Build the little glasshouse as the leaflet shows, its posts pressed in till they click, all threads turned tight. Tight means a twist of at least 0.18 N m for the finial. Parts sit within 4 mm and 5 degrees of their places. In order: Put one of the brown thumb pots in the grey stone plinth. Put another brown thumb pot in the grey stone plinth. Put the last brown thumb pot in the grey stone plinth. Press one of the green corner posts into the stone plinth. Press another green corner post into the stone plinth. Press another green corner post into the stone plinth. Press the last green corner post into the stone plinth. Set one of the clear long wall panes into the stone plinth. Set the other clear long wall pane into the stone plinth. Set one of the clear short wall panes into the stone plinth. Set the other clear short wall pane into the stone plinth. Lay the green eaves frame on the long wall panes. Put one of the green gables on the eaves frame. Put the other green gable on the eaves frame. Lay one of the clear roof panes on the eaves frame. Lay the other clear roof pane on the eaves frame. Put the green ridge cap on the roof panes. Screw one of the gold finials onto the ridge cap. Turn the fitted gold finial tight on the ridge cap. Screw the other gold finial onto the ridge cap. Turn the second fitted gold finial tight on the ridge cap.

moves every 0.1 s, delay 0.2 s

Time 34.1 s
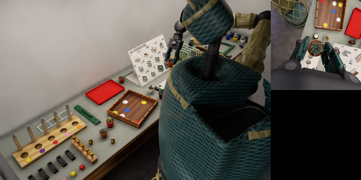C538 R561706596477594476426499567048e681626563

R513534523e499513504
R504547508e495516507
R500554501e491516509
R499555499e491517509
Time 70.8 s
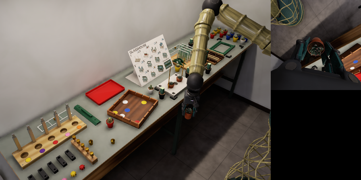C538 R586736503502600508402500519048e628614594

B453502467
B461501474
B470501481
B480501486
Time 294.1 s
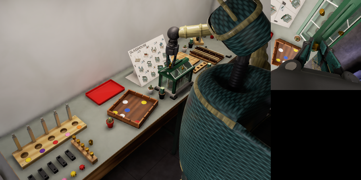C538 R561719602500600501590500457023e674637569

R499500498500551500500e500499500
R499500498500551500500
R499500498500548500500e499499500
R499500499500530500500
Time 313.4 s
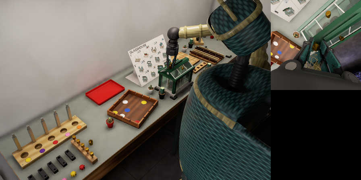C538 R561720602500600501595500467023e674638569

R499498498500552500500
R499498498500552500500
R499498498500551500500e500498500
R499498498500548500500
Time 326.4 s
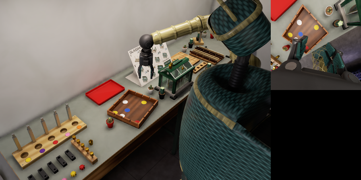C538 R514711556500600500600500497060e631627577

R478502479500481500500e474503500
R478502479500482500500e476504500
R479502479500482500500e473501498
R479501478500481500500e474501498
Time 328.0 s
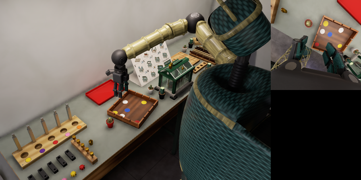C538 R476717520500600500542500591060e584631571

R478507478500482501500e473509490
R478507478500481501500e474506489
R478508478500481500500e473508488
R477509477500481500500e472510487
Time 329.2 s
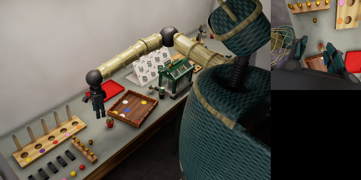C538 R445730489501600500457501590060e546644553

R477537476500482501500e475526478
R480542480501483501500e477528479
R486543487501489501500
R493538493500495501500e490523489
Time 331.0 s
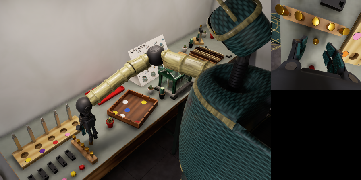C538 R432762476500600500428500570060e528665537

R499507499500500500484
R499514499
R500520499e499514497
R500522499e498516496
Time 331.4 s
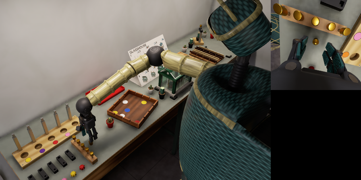C538 R431765476500600500428500570044e528666536

R501520499e499513497
R500515500
R500508500
hold
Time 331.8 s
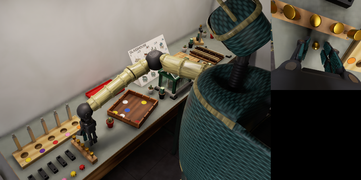C538 R431773475500600500428500570044e527672535

hold
R500499500500500499460
R500500500500500499460
R500500500500500500460
R500500500500500500474
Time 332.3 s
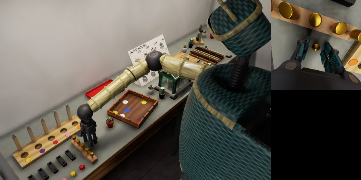C538 R431773475501600500428501570036e527672534

hold
hold
R500494500
R500484500
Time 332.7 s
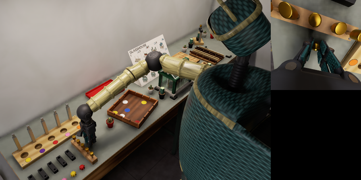C538 R431774475501600500428501570023e527672534

R500477500e502488504
R501476500e502489504
R500483500
R500493499
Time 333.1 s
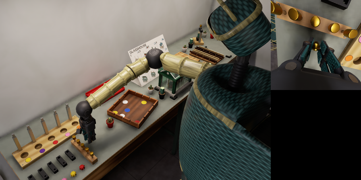C538 R431765475500600500428500570023e528667536

R500499499
hold
hold
R500490500
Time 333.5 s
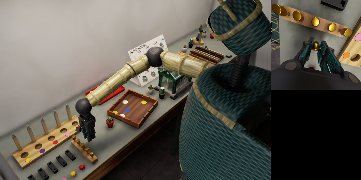C538 R431764475501600500428501570023e528666536

R500479500e503487504
R500466501500498500500e503483505
R500458502500495500500e503478505
R499452504500491500500
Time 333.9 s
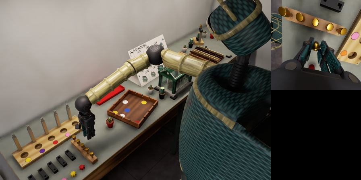C538 R431755476500600500428500569023e528661537

R498450506500488500500e505472505
R497449508500485500500e507477506
R497451511500483499500e507477505
R496453515500483499500e506479504
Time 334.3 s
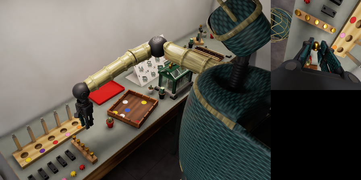C538 R430733478500600500416500555023e531650540

R494455519500483500500e506480504
R493459524500482499500e507483504
R492462530500482499500e507485504
R490469536500483500500e507490505
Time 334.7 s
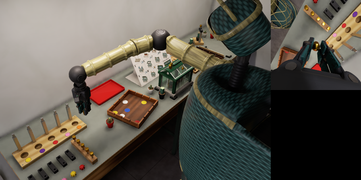C538 R428714486501600500405501531023e534641542

R489476540500485500500e505494504
R490486538500488500500
R491493532500491500500
R492497525501494500500
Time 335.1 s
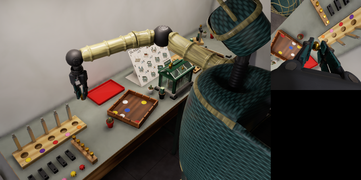C538 R424703503502600500400502508023e536638543

R494499518501497500500e500502500
R497500509
R500500503500499501500
hold
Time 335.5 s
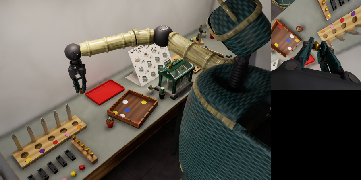C538 R421703511502600500400502503023e536638543

R500499500500500500500
hold
R500500499
hold
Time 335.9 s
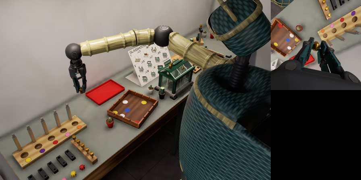C538 R421702512501600500400501502023e536638544

B501500495
B503500487
B505500477
R501500502 B507500468
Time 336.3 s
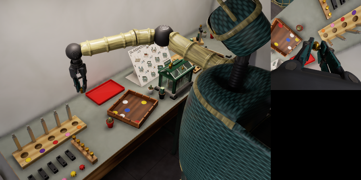C538 R423702515502600500400502504023e539638545

B508500459
R501499501 B510500451
B512499444
B513499438
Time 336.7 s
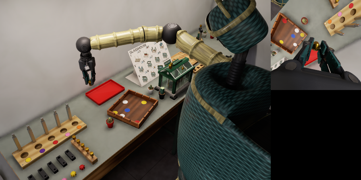C538 R436702538502600500401502516023e554638554

R501500501 B514499432
B515499428
R501499500 B516499424
B517499421
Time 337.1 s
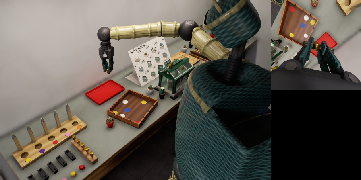C538 R459703568502600500406502533023e575638561

R501500500500501500500 B518499419
B517499420
B517499420
B516499422
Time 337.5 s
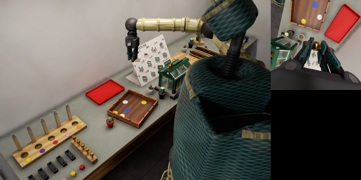C538 R499703601501600499417502555023e610638567

B515499426
R499499499 B515499431
B514499436
B512499442
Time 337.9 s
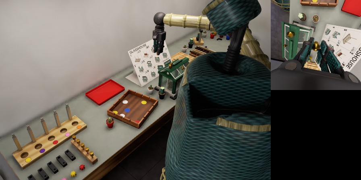C538 R550703625501600499434501575023e652638563

B511499449
R498499499 B509499457
B507499466
B506500475
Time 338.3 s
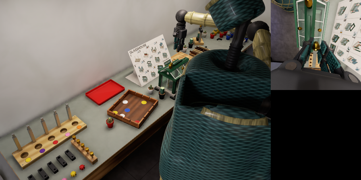C538 R583702633500600499446501584023e674638555

R498499500 B504500484
R497499500500499499500
R498499499
hold
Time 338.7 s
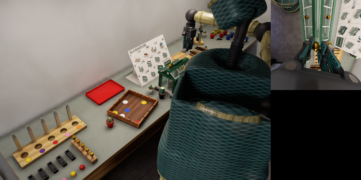C538 R594703635501600499451502587023e681638552

hold
hold
R496501499500499500500
R491502499
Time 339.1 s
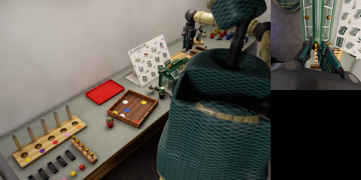C538 R594702635501600499450502587023e680638552

R492508499500499500500
R497513500500496500500
R501510500500481501500e502509501
R501502500500464501500e503508500
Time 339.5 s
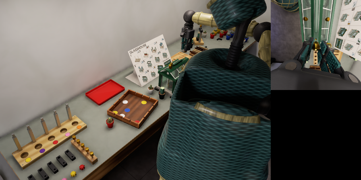C538 R591706634502600499447502585023e678639553

R500499499500456501500
R499500499500455500500e501505500
R500499500500455500500
R500500500499455501500e500506501
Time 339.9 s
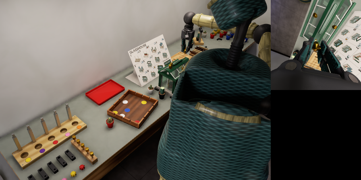C538 R591707634501600499412501547023e679641553

R500499500499455501500
R500500499500455500500e501504500
R500499499500454500500e500506501
R500500500500458501500
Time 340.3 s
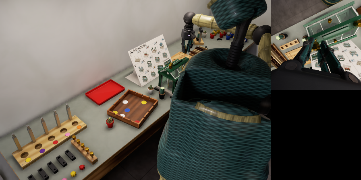C538 R591707634501600499402501480023e679643553

R500499501500474501500
R500499500
hold
R499500499500500500500
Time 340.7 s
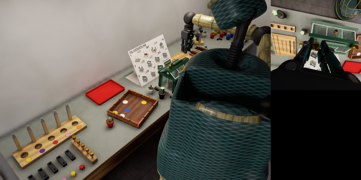C538 R591707634501600499423500436023e680644553

R500501499
R501508499501500500500e503507500
R501515499e503509500
R500520499501500500500e501511501
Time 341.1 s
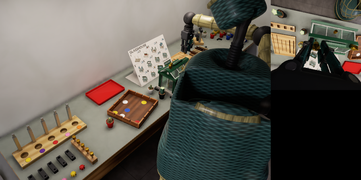C538 R591708634501600500423501436023e680645553

R499520499e502512500
R499516499
R500511500
R500508500
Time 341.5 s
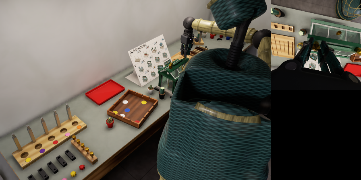C538 R591716634501600501423501436023e681649554

R500507499
R500504499
hold
hold
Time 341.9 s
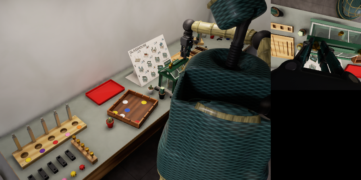C538 R591719634501600501423501436023e681651554

R500503499500521500500e500501500
R500503499500543500500e500502500
R500503499500551500500
R500503499500552500500e501498499
R500502499501552500500e502500499
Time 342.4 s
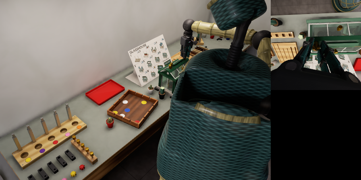C538 R591719634501600501407501463023e681651554

R500502499501552500500
R500502499500552501500e499498501
R500502499500552501500e501501500
R500502499500553501500
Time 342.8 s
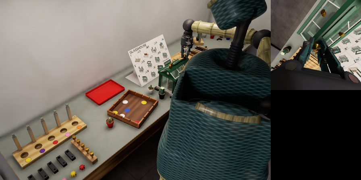C538 R591719634501600501412501548023e680649554

R500502499500552501500e500496500
R500502499501552500500e499499501
R500502499501552500500
R500502499501552500500e500497500
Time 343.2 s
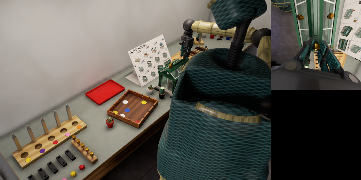C538 R591719634501600500472500596023e680647554

R500502499500552500500
R500502499500552501500e500497500
R500502499501552500500e500498500
R500502499500552500500
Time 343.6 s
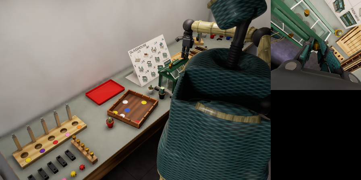C538 R592719634501600501547499588023e680645553

R500502499500552500500e498494500
R500502499501552500500e500498500
R500502499501552500500
R500502499500552501500e499495500
